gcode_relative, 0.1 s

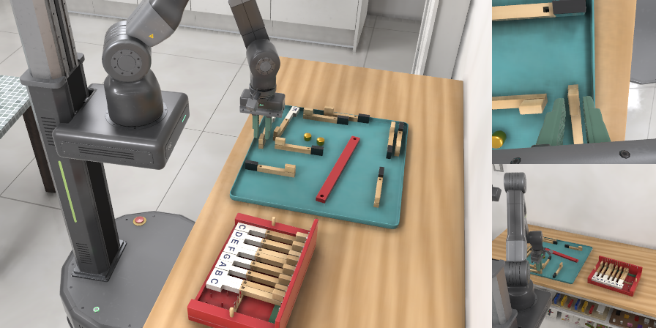R 394 45 48, 0 0 -100, -100 4 0, 20. Base. Camera 610 -1197 965, -16 76 -63, 98 20 -1

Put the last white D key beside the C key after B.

G91 G1 X-0.1 Y0.0 Z-2.1
